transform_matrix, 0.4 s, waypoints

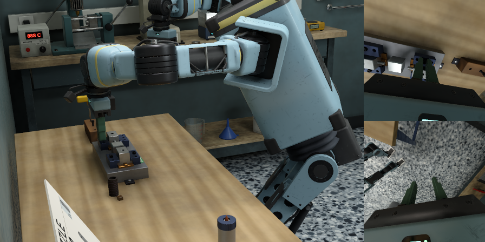R 441 -257 165, 0 -1 -100, 91 -42 0, 39. L 481 329 69, 0 0 -100, 52 -86 0, 9. Base. Camera -73 1671 587, 21 -92 -32, -98 -21 -4
right matrix: 0.422 0.906 0.001 0.441 0.906 -0.422 -0.006 -0.257 -0.005 0.003 -1.000 0.165; gripper: 0.039
left matrix: 0.857 0.515 0.004 0.481 0.515 -0.857 0.000 0.329 0.003 0.002 -1.000 0.069; gripper: 0.009
base: 0.000 0.000 0.000

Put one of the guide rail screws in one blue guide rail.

right matrix: 0.422 0.906 0.000 0.442 0.906 -0.422 -0.006 -0.257 -0.005 0.003 -1.000 0.165
left matrix: 0.858 0.514 0.004 0.481 0.514 -0.858 -0.002 0.327 0.003 0.004 -1.000 0.068; gripper: 0.021
